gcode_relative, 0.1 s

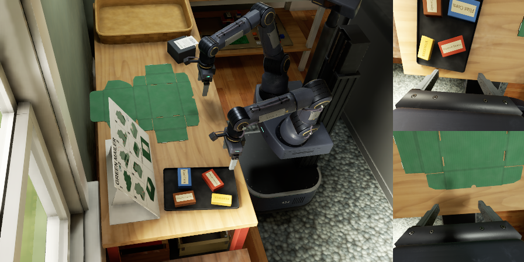R 489 -37 878, 4 0 -100, 0 -100 0, 95. L 465 374 872, 4 0 -100, 0 -100 0, 95. Base. Camera 858 1285 2152, -17 -63 -76, -98 19 6

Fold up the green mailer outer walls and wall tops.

T1 G91 G1 X16.7 Y-18.2 Z-5.8 A0.0 B-1.0 C0.1 S54.9
T2 G91 G1 X16.3 Y-16.4 Z-4.5 A0.1 B-1.2 C0.0 S54.9
